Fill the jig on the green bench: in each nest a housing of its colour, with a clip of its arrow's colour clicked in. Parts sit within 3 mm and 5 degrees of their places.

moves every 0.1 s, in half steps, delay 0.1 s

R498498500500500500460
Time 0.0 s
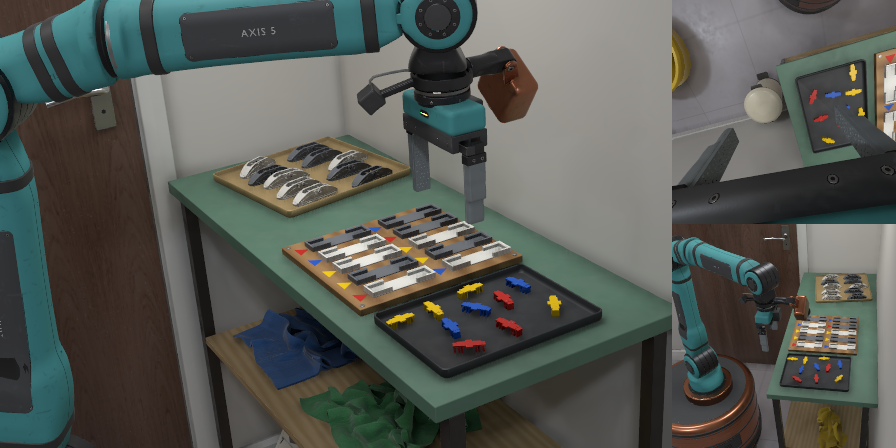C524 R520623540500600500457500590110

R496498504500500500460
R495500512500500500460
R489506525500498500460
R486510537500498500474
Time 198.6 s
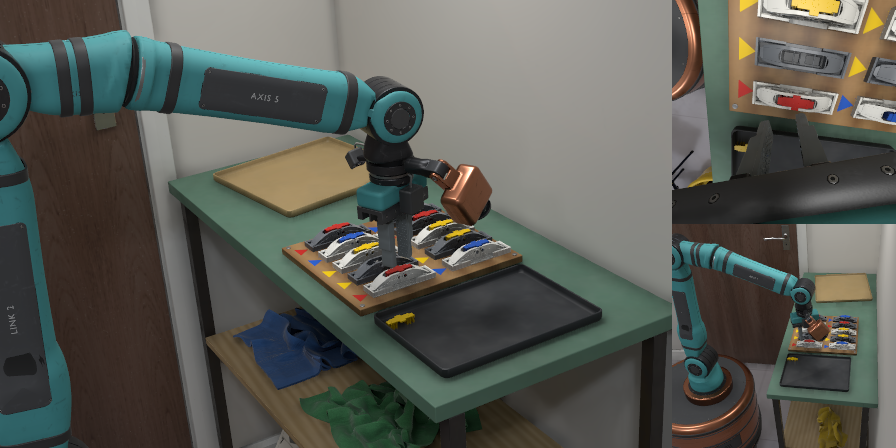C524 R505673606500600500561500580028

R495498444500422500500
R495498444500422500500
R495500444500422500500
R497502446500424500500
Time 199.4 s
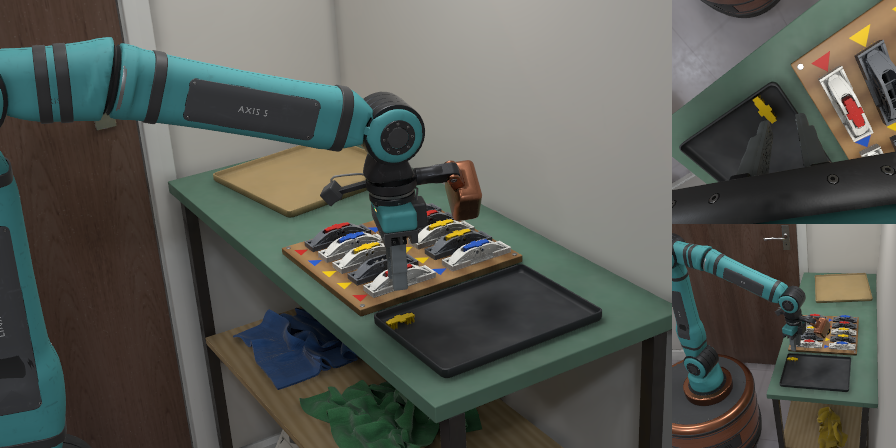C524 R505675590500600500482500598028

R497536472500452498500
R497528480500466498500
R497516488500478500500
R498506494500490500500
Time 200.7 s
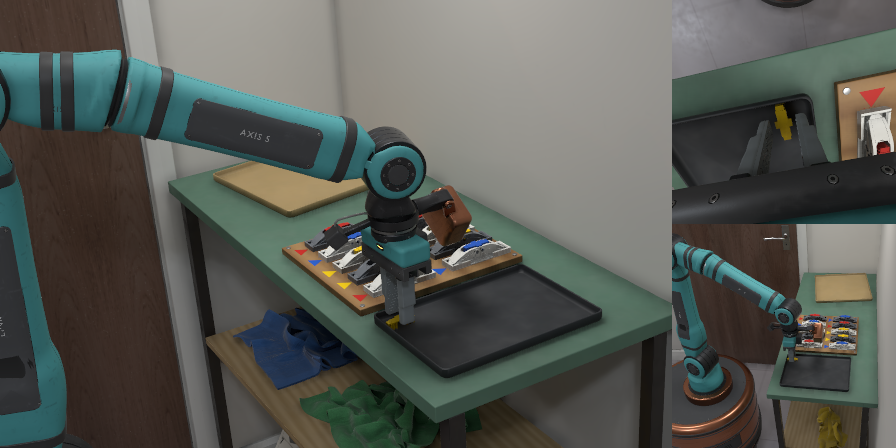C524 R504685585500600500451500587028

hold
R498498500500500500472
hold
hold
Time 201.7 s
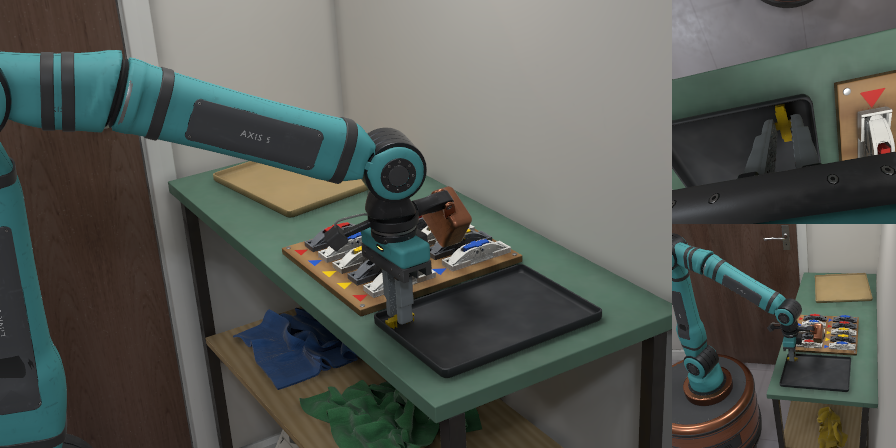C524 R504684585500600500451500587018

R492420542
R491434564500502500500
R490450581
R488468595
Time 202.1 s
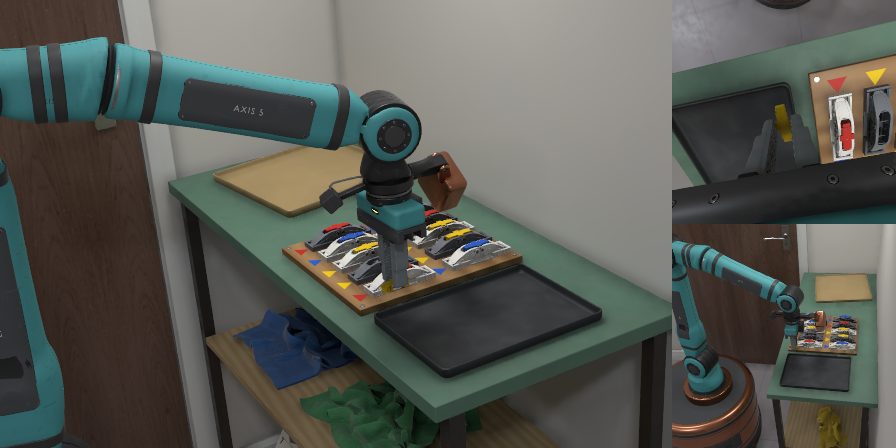C524 R504672591500600500451500587018

R485484605
R485500609
R485514607
R487522599
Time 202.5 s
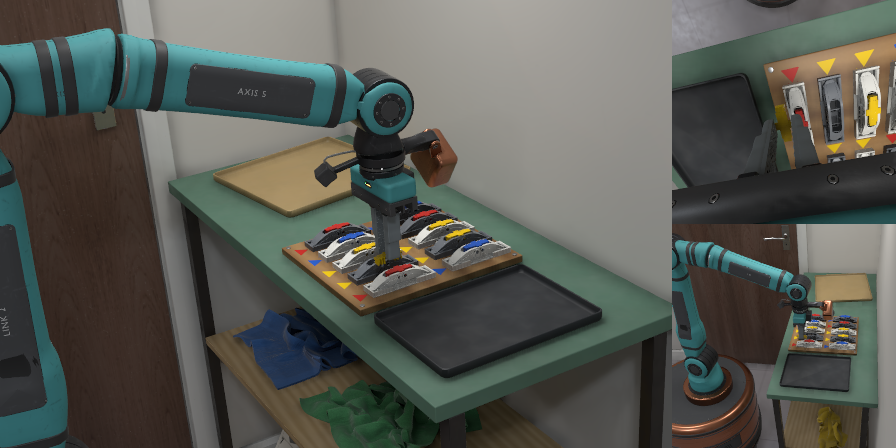C524 R502670608500600500452500588018

R488526589502502500500
R489524571
R492520552
R493510530
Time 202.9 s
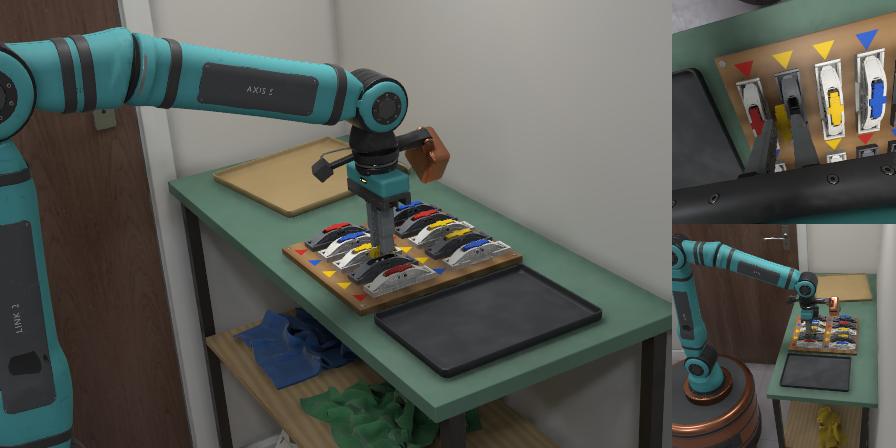C524 R500674621500600500452500588018

hold
R496500504500500500500
R498498500
hold
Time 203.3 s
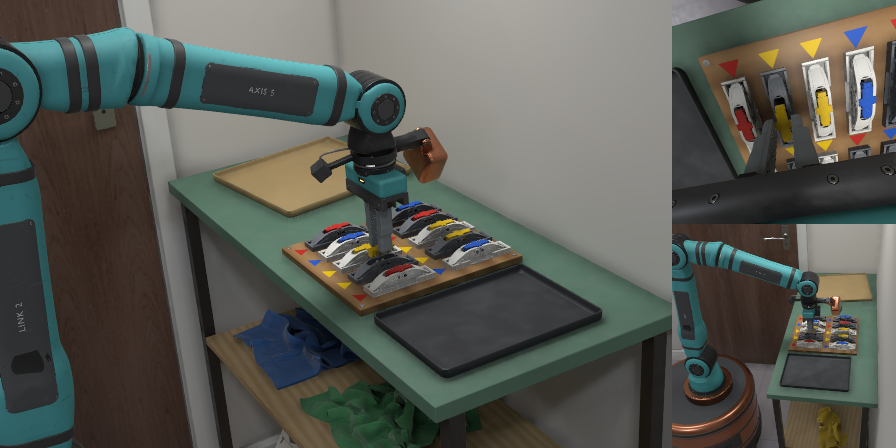C524 R500675624500600500453500588018

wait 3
R500498498
hold
hold
R500504498
R500510498
R500516498
R500518498
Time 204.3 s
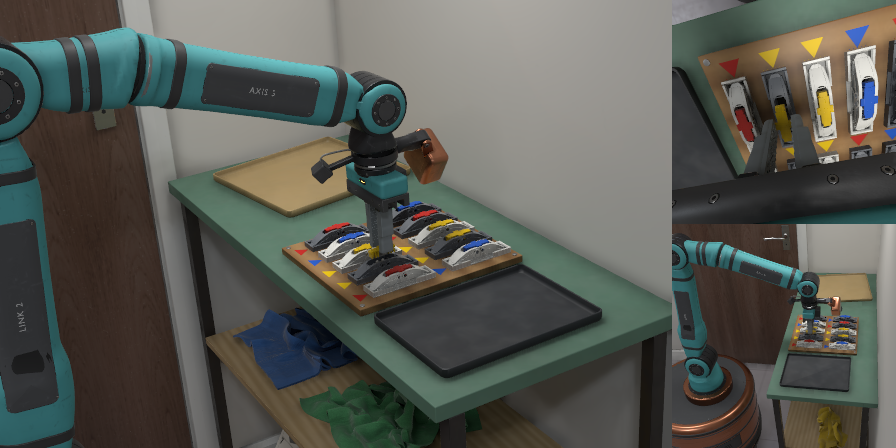C524 R500676624500600500453500588018

R498516500
R498512500
hold
hold
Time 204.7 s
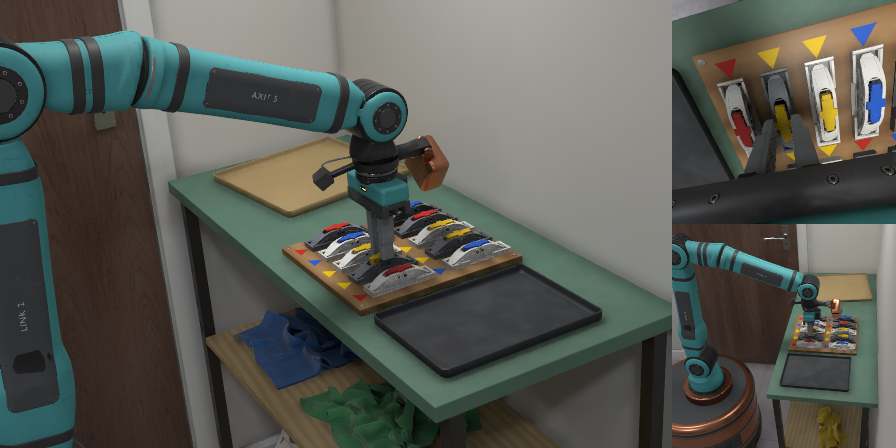C524 R500679624500600500453500588018

hold
hold
R498516498
R498532498
R498532498
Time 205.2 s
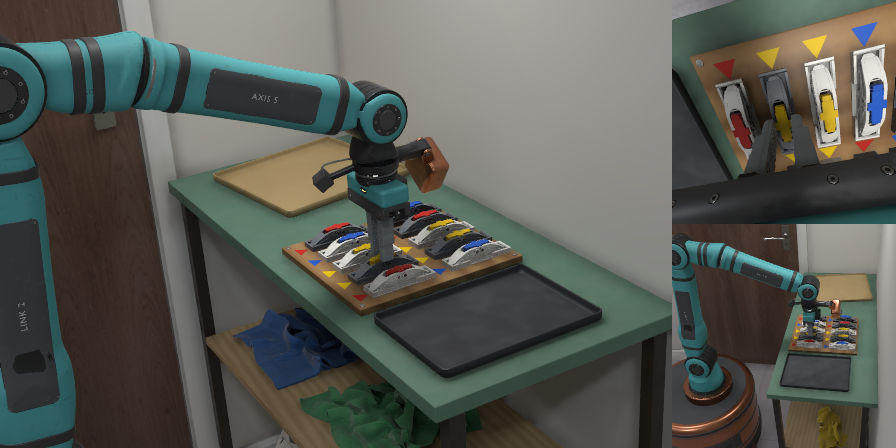C524 R500679624500600500453500588018

R498528498
R498510498
R498494498
R498490498
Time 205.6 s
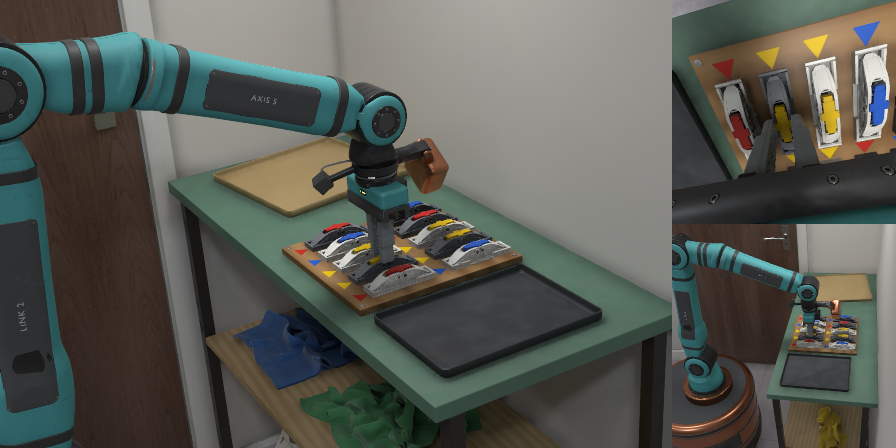C524 R500680624500600500453500588018

R498488498
hold
hold
R498496500
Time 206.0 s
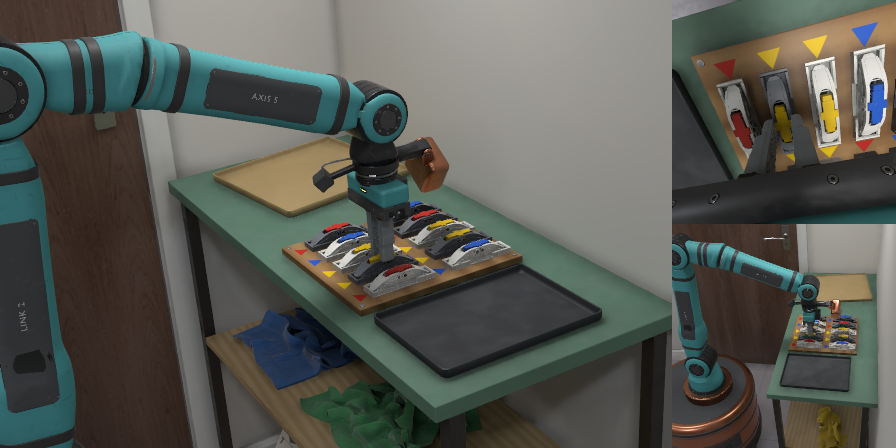C524 R500679624500600500453500588018

hold
hold
R500502500
R500504498
R500506498
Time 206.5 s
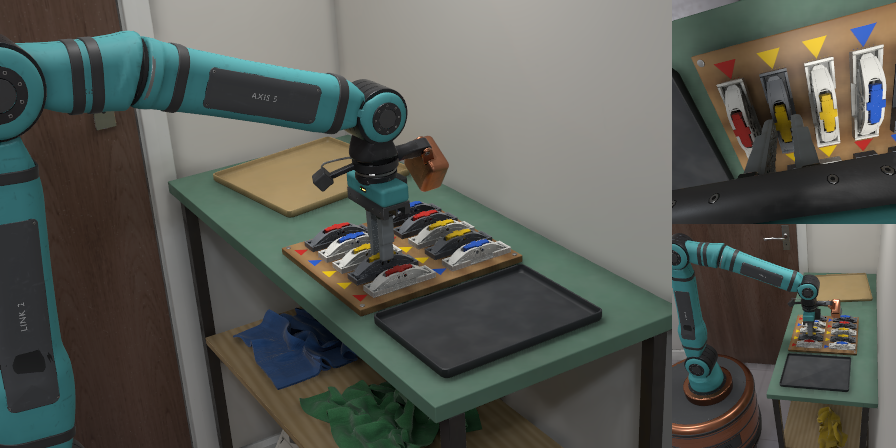C524 R500679624500600500453500588018

R498504498500500500510
hold
hold
hold
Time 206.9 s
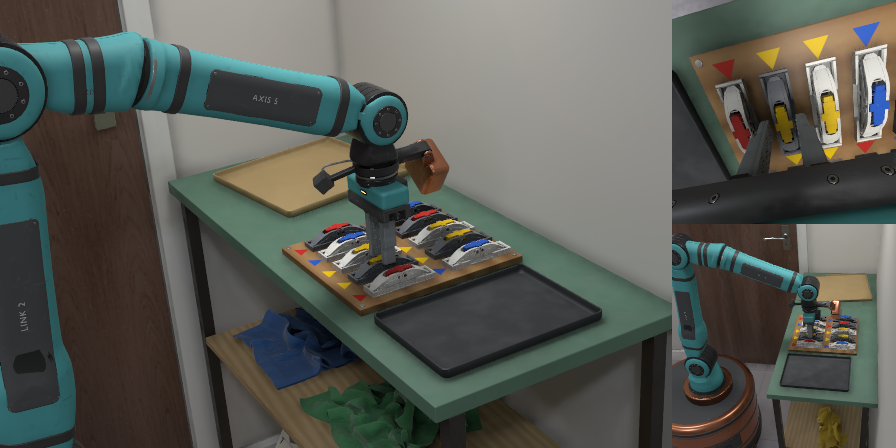C524 R500680624500600500453500588028

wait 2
R498484500
R498468500
R494450498
R490440494500500500540
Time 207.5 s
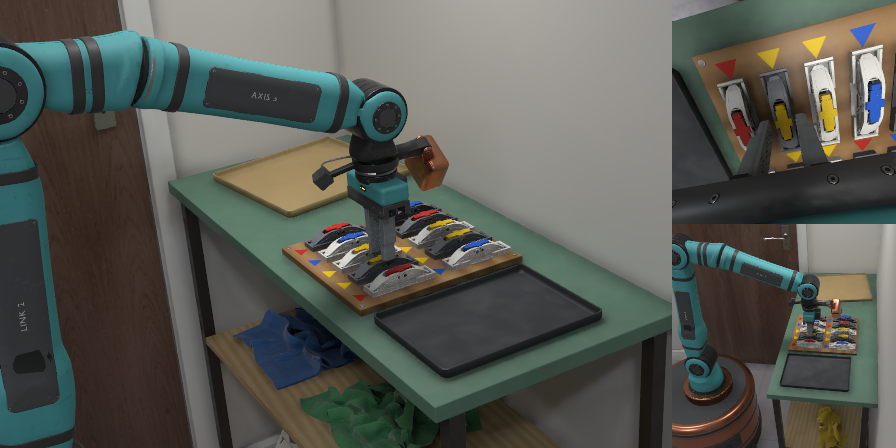C524 R500677624500600500453500588028

R477430489500500500540
R469424483500500500540
R457418478500500500540
R451418476500500500534
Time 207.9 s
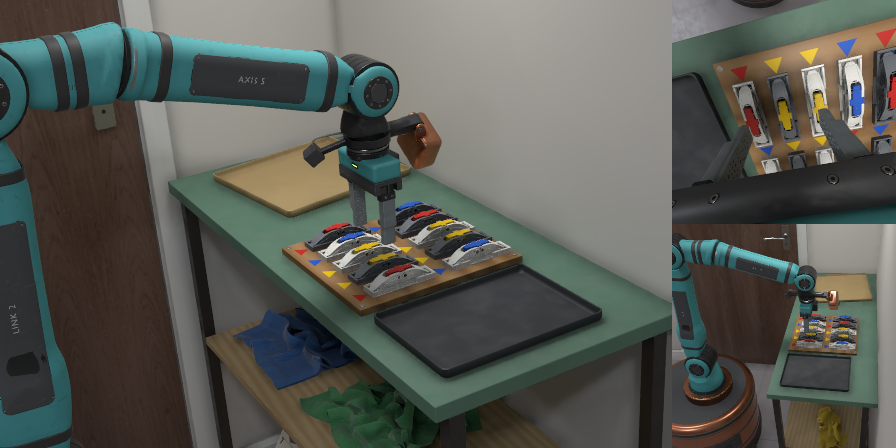C524 R497667622500600500453500588086

R447418475
R445420475
R447424475
R451432476
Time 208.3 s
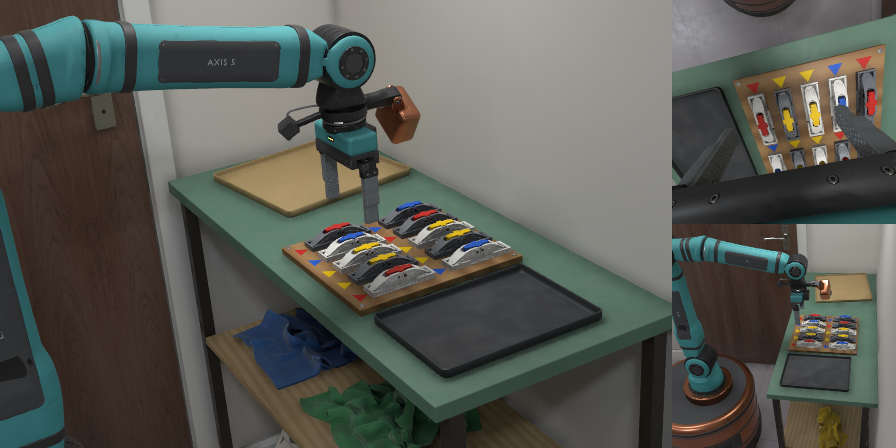C524 R489655619500600500453500588110

R459444480
R469456483
R481472489
R490484494
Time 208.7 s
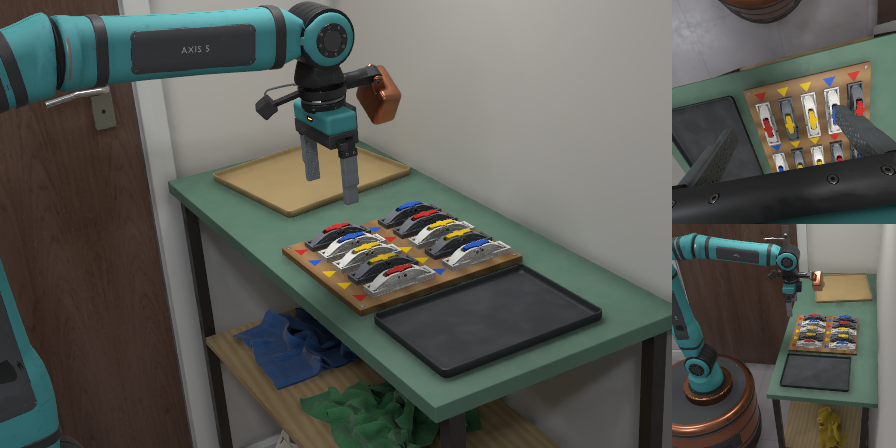C524 R483646616500600500453500588110

hold
hold
hold
hold
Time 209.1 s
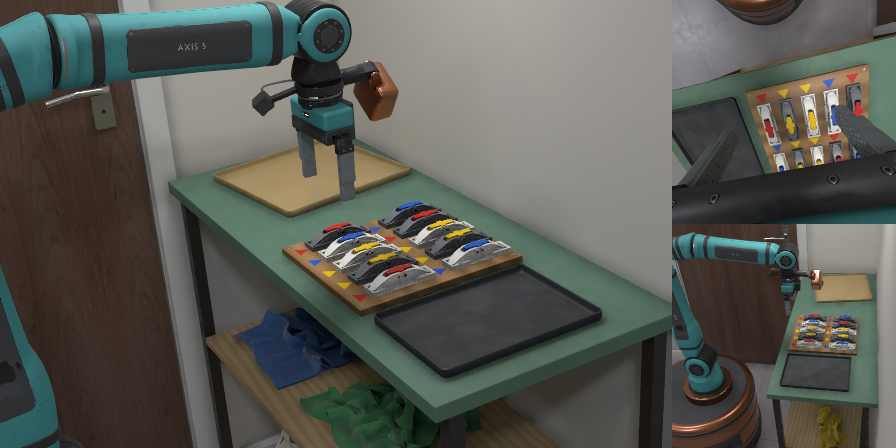C524 R482645615500600500453500588110

hold
hold
hold
hold
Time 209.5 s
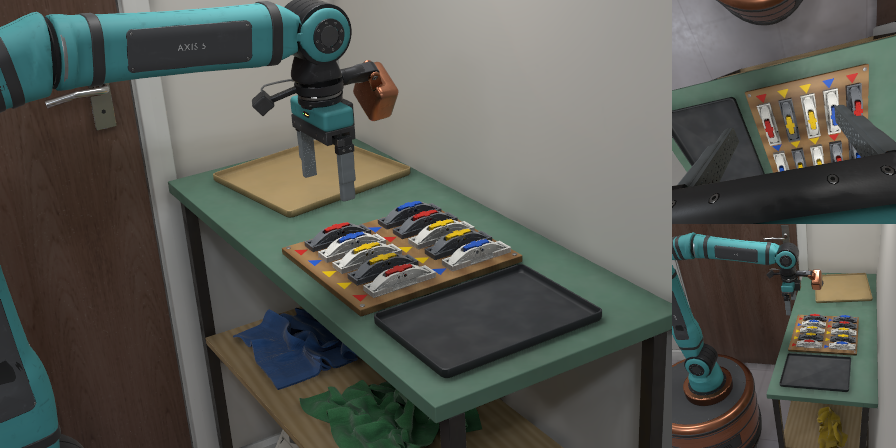C524 R482645615500600500453500588110

hold
hold
hold
hold
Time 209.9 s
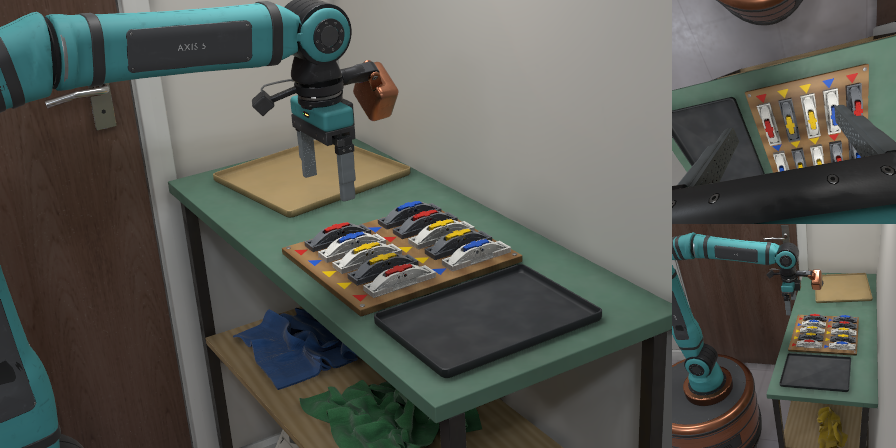C524 R482645615500600500453500588110

done
